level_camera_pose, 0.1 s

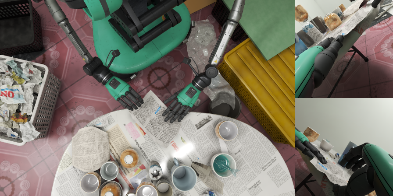R -40 931 128, 57 66 -49, 50 -75 -43, 44, tips 15 17 125, 21 76 125, 4 76 125, -12 77 122, -28 79 109. L 129 1026 125, -32 91 -27, 57 41 72, 29, tips 55 -104 74, 27 -143 97, 5 -154 102, -18 -145 97, -40 -123 85. Camera 1375, 0 99 15, 100 0 0
R490733282557566451550425457044t500500500i500500500m500500500r500500500l500500500 L532757281468591473557541572029t500500500i500500500m500500500r500500500l500500500

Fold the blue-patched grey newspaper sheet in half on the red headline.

R490737282560562449546421459044 L532757281468591473557541572030t500499500r500502502l500499500
